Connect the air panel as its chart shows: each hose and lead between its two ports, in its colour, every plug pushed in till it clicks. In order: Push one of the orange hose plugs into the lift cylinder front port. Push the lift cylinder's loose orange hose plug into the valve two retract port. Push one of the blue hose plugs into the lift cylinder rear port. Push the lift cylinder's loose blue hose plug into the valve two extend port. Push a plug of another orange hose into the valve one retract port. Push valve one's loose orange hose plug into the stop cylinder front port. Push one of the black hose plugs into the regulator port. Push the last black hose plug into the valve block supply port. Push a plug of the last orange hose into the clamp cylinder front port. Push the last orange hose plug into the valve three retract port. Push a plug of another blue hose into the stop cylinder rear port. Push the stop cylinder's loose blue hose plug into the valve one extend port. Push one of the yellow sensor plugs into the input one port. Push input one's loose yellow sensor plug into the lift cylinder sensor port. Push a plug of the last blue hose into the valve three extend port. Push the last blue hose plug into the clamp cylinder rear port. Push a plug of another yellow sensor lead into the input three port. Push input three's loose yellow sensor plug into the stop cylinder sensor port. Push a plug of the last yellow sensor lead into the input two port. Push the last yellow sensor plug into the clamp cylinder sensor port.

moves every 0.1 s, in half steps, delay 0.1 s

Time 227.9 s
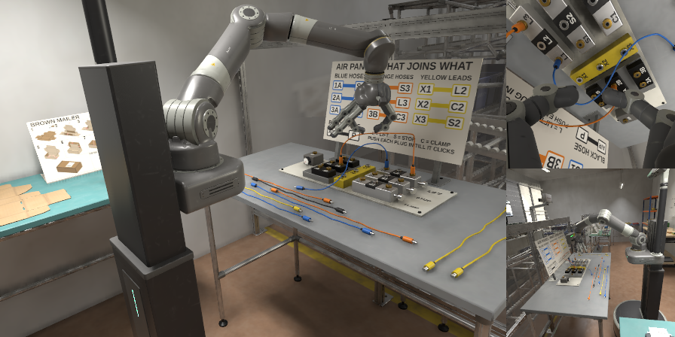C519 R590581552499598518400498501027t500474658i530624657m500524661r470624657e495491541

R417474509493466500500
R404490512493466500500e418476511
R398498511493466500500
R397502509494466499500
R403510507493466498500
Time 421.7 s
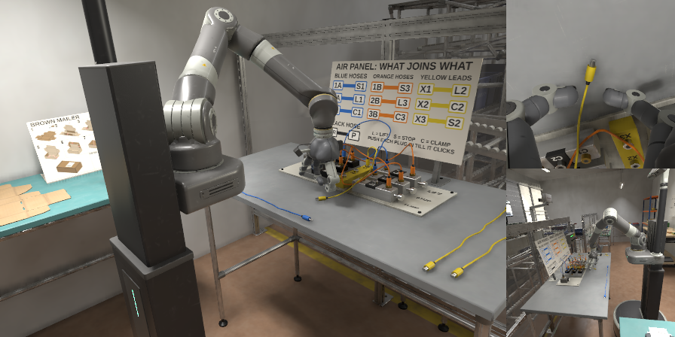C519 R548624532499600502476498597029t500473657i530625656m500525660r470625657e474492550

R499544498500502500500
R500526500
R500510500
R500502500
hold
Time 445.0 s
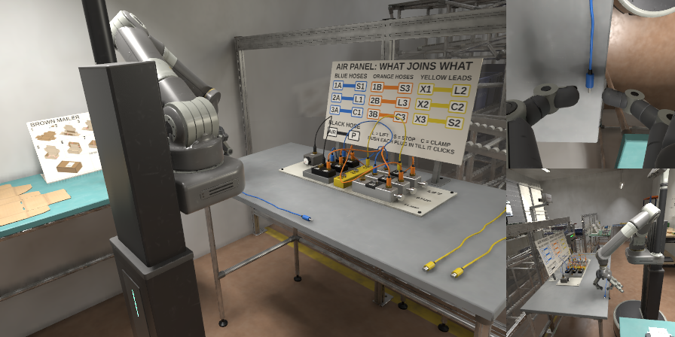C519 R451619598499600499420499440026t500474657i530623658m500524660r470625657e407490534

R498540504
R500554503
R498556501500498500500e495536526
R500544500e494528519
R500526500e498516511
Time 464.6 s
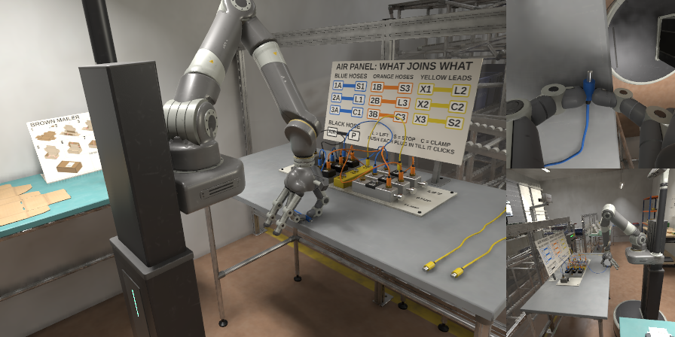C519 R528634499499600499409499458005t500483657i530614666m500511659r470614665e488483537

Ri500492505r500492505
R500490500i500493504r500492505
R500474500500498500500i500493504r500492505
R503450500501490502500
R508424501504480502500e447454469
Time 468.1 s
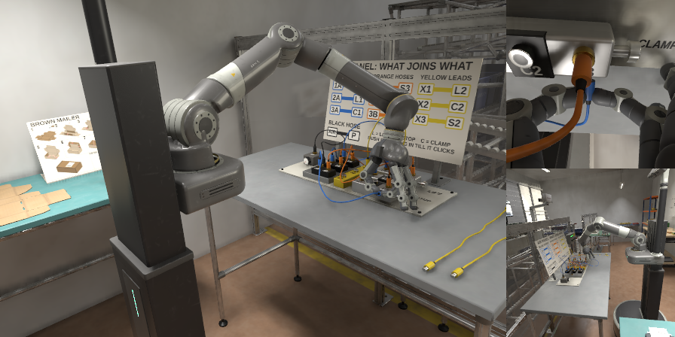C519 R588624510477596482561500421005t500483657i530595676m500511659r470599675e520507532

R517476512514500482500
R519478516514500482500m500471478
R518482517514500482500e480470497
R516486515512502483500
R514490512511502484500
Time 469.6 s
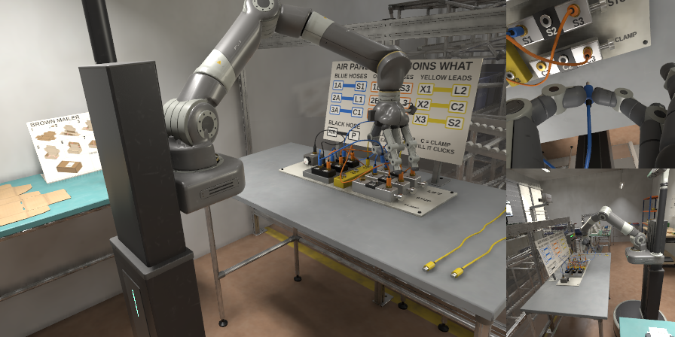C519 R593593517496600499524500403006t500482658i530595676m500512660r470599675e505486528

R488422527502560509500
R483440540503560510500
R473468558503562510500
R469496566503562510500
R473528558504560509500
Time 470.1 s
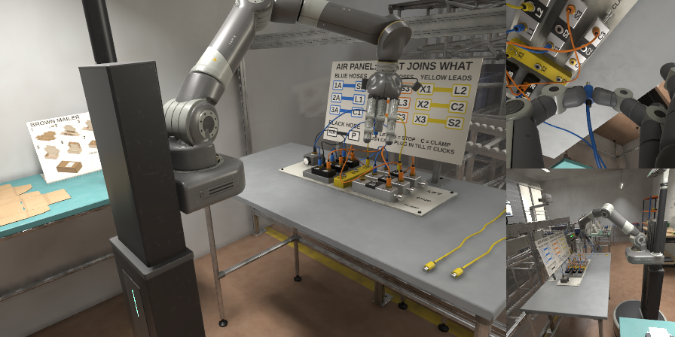C519 R589575527489599505465501406006t500482658i530595676m500512660r470599675e501481526

R483554540505560506500
R491576522505558506500
R493590510506550505500
R495596506505536504500e516538525
R498590504503520500500t500520488m500470478
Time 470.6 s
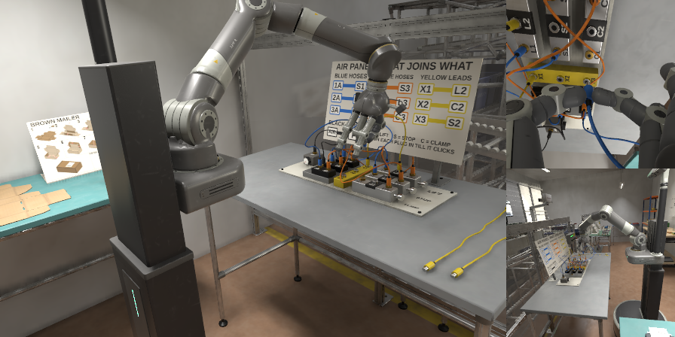C519 R584591537488598515421500439006t500482658i530595676m500512660r470599675e501485531

R498576504502508499500
R497560502
R500538500
R500520500
hold
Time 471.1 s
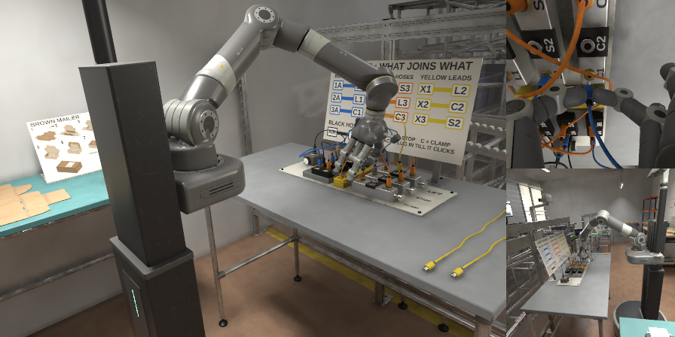C519 R583610538489598518415500447006t500483659i530595676m500512661r470599675e505494536

R498502501t500520487m500468477
hold
R500500500
hold
R502498496498500501500
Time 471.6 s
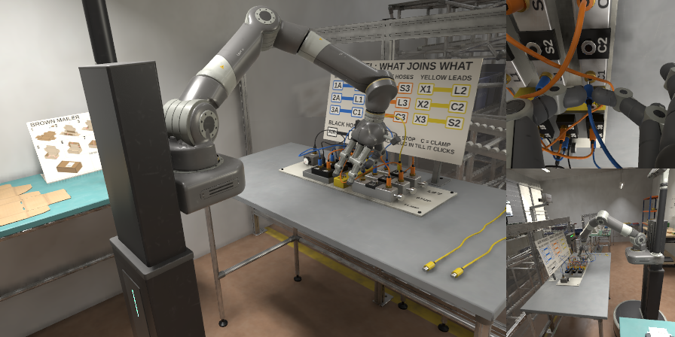C519 R583611539489598518416501446005t500483659i530595676m500512662r470599675e506495536

R511498484494500505500
R516502478492500506500
R511510484495500504500
R504512495
R498514501
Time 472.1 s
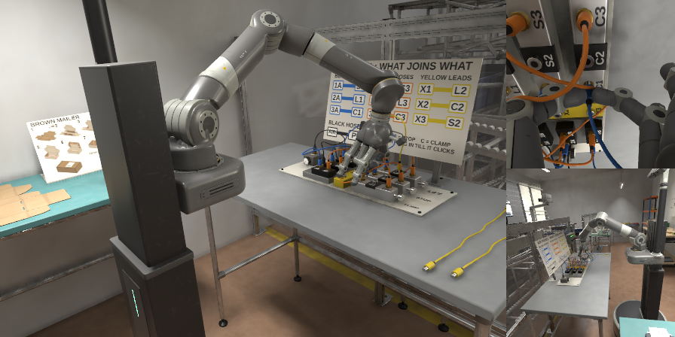C519 R586612535486598514416496446005t500483659i530595676m500512662r470599675e509497536

R501512504
R508506511
R510500520
R502500526
R492500526
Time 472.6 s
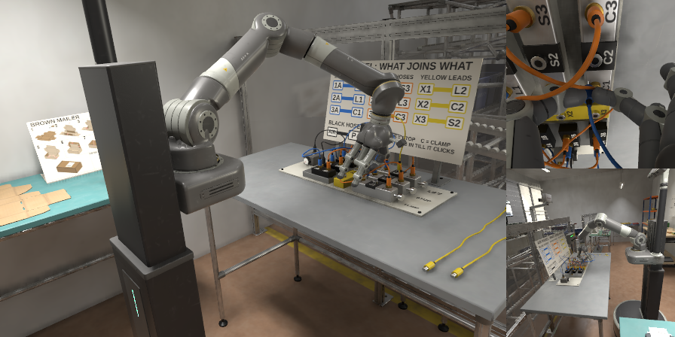C519 R587614538486598514416496446005t500483659i530595676m500512662r470599675e510500537

R484500522
R478500514
R474500502
R472498493
R478498484
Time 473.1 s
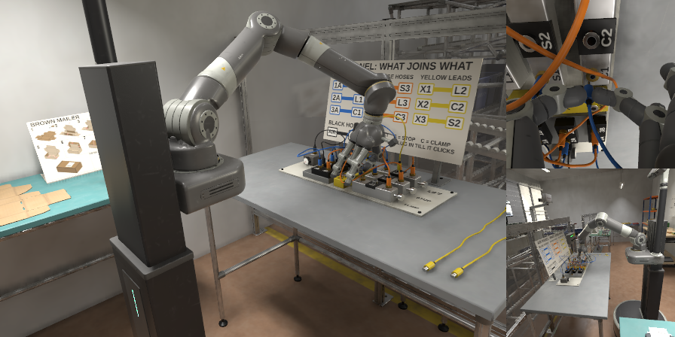C519 R582614542486598514416496447005t500483659i530595676m500512662r470599675e506498539

R487496480
R495486486498500501500
R502480496
R517484500
R528494497
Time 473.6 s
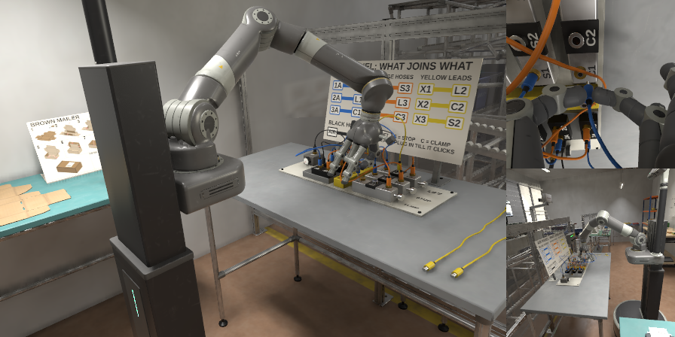C519 R580611539486598513416495446005t500483659i530595676m500512662r470599675e504495538

R519500496
R506500498
hold
hold
hold
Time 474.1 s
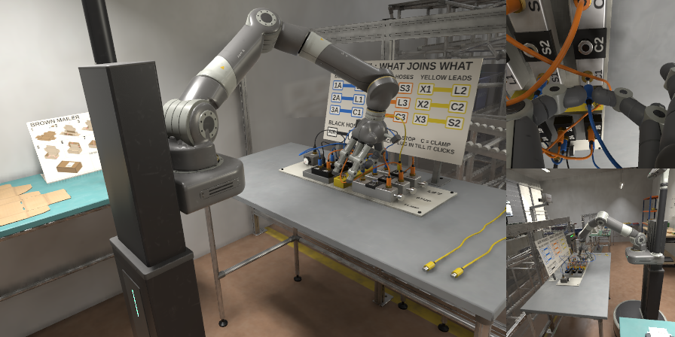C519 R583611538486598513416495446005t500483659i530595676m500512662r470599675e506496537

hold
hold
R500504500
R500508500503500500500
R500510500
R500510500
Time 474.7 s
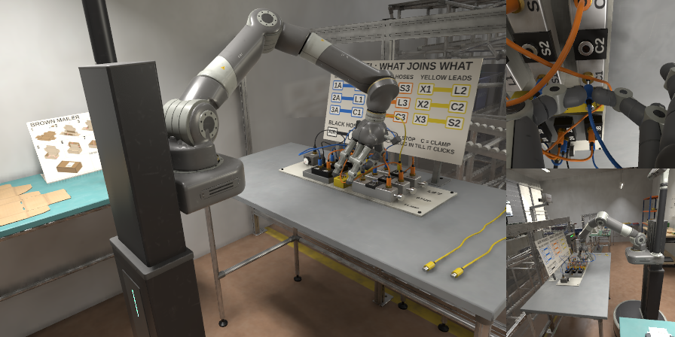C519 R583612538486598514416496446005t500483659i530595676m500512662r470599675e507496537

hold
R500502500
hold
hold
R500506500
R499510498
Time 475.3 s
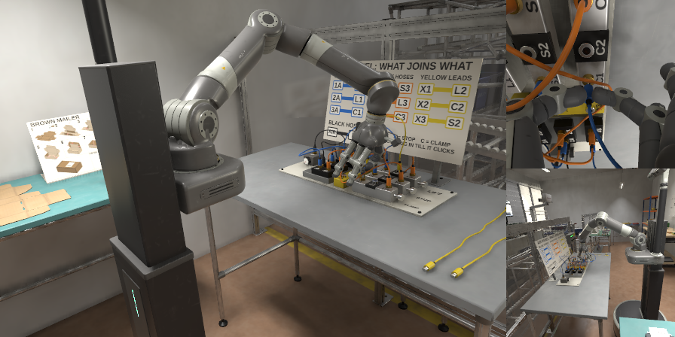C519 R583613538486598514416496446005t500483659i530595676m500512662r470599675e507497537

R499508498499500498500
hold
hold
R500504500
hold
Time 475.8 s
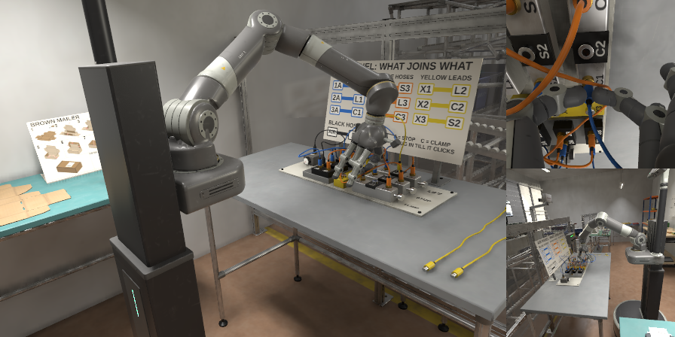C519 R583614538487598514416496446005t500483659i530595676m500512662r470599675e507497537

R500510500
R500518500
R500522500498500501500
R500522500
R500526500
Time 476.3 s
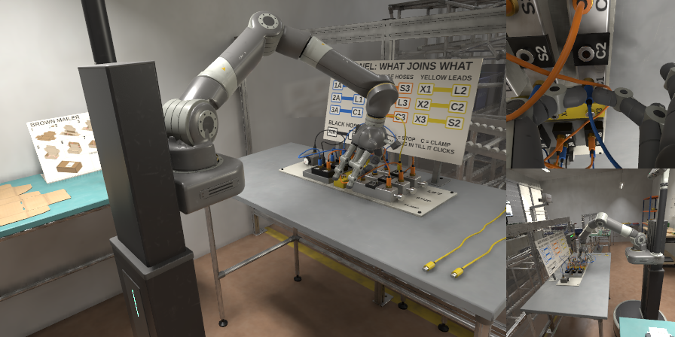C519 R583616538486598514416496446006t500483659i530595676m500512661r470599675e508498538

R498526501
R497518500
R497516500
R497506500
R497498500
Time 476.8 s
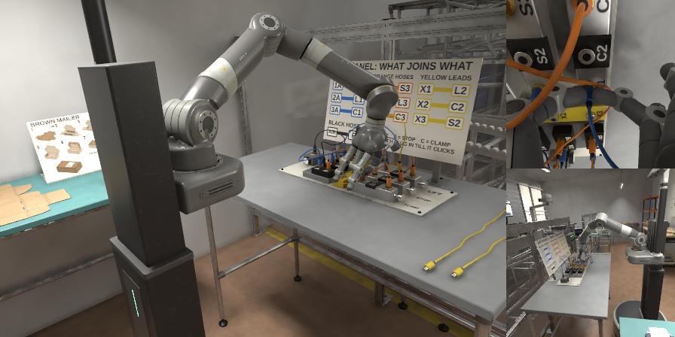C519 R583617538486598514416496446006t500483658i530595676m500512662r470599675e508499538

R497496500
hold
hold
R500500500t500521486m500468475
hold
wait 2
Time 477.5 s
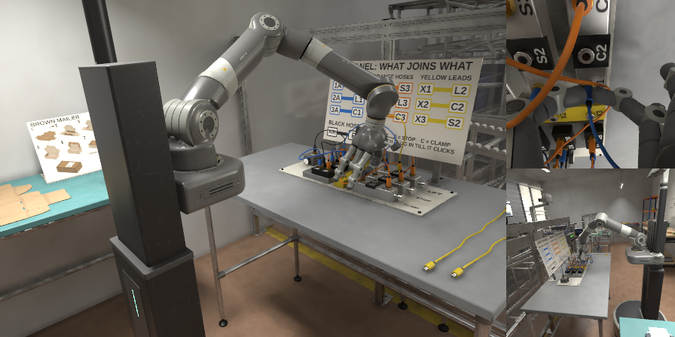C519 R583617538486598513416495446005t500483659i530595676m500511662r470599675e508499538

Rt500520487i500501500m500469477r500501499
R500498500t500512492i500511495m500481486r500510494
Rt500501497i500517491m500499495r500519487
R498496501t500495499i500516490m500508498
Rt500494499i500515489m500510498r500516489
Rt500494500i500514490m500510500r500510492
Rt500497500i500511491m500504500r500507494
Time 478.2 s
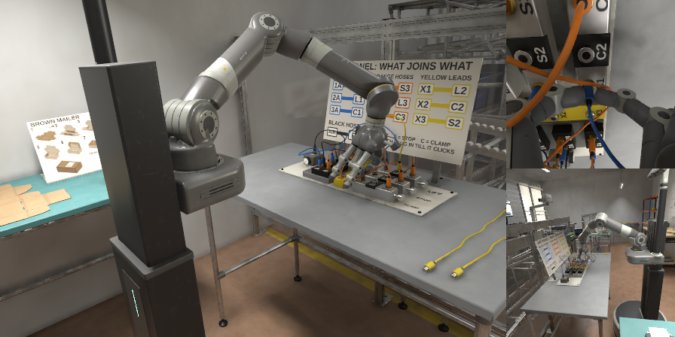C519 R583616539486598513416495446013t500480658i530613666m500517660r470617663e508499538

R502502499t500499500
Rm500499500
R500500500t500501500
hold
hold
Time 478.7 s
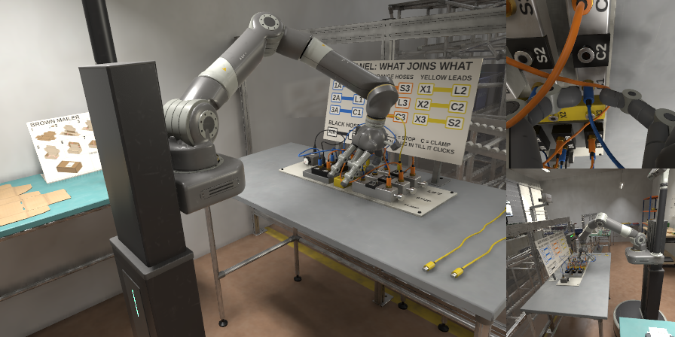C519 R583616538486598513416495446020t500477658i530624657m500521660r470624657e508499538

hold
R501488494t500497500m500503500
R500472490t500496500
R492452483m500503500
R485436476
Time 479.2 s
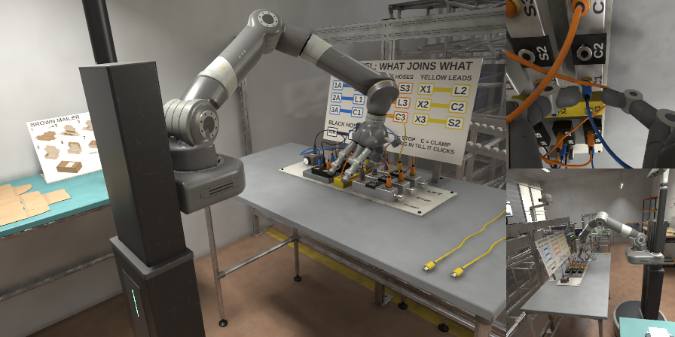C519 R583612537486598513416495446024t500475658i530624657m500523660r470624657e507497537

R470424470
R458420467
R458418467498494501500
R466418468498486501500
R480418467497478500500
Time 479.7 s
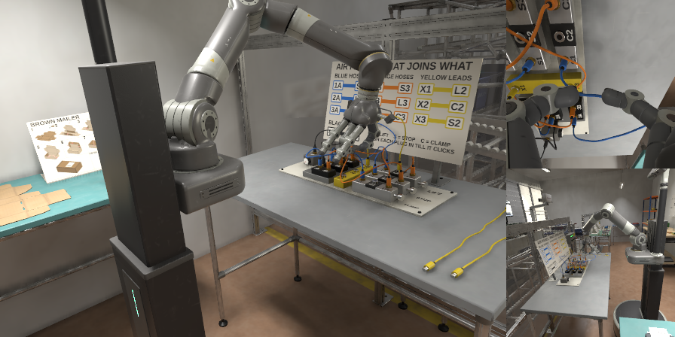C519 R574591529487598513417496444026t500474658i530624657m500524660r470624657e496482531

R495422464497472500500
R510440450496466498500
R523462433496464498500
R526484418497464500500e525502484
R529494408498464497500e531506484
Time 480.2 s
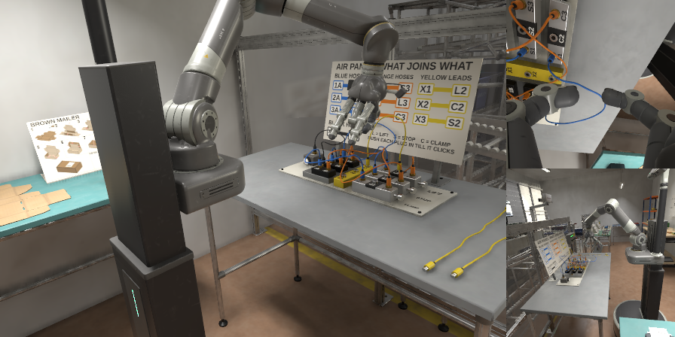C519 R575575514486599507437496422026t500474658i530624657m500524660r470624657e492473522

R530500403498466497500
R529500401498466497500
R530502403499464496500
R528502404498464494500
R526508408498466494500
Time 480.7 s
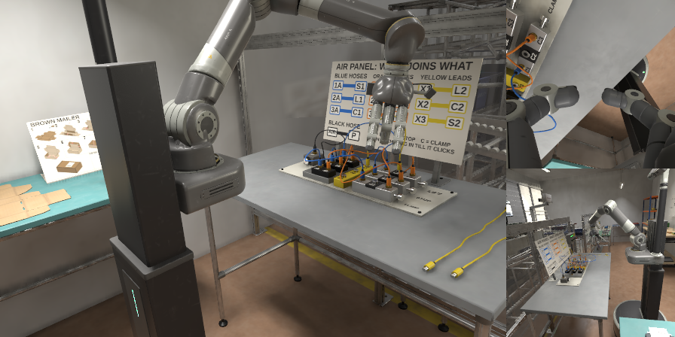C519 R583575487488599501468497405026t500474658i530624657m500524660r470624657e501474516

R526520411499466496500
R525536414499466496500
R526548418498466494500
R524556422500464493500
R523558423500464493500
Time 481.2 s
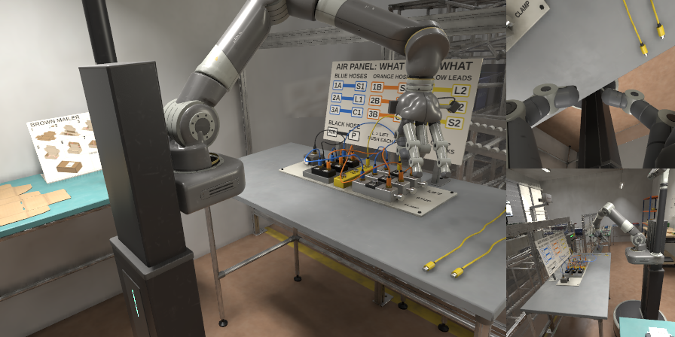C519 R590584463492600498501498400026t500474658i530624657m500524660r470624657e513478508

R523560423501466494500
R523562423501466494500
R523562423501466494500
R523562423501466494500
R523564423501466494500
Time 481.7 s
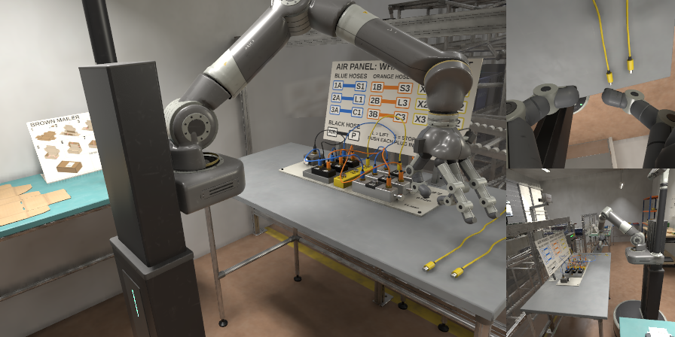C519 R596600441496600497535499406026t500474658i530624657m500524660r470624657e526486496

R522564426501466494500
R520562433501470494500
R518556444501478494500
R514542462502486496500
R509528478500492497500
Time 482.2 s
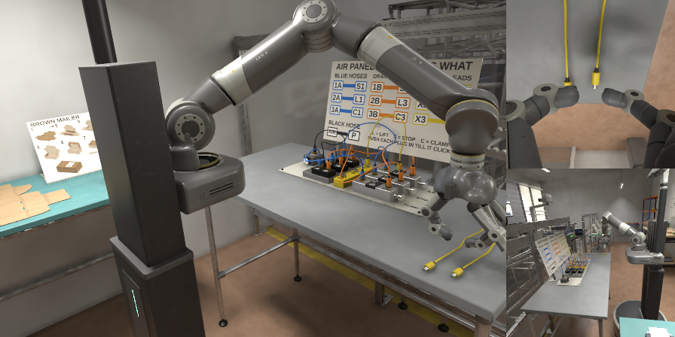C519 R602617423500600499559499419026t500474658i530624657m500524660r470624657e537497482

R503512490
hold
hold
hold
R500520500500504500500t500506500m500496500
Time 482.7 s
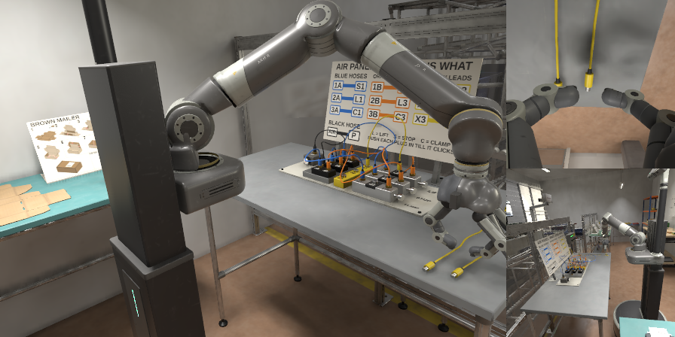C519 R602619421501600499561498421026t500474658i530624657m500524660r470624657e539500479

R499540498500506500500
R499556498500506500500m500495500
R498558501t500501499m500498499
R498544501499502498500t500505497i500496503m500490495r500497503
R500524500t500499500i500500501m500498500r500500501e508518504
